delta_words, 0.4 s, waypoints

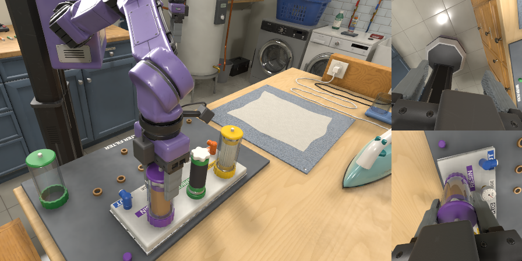R -37 357 340, 0 100 0, -69 0 72, 55. L -61 262 1052, 0 100 0, 22 0 -98, 94. Base. Camera 509, 5 56 83, 100 -8 0

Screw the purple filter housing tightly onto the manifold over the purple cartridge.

R down 1 away 1 cw 53 close 6 L right 0
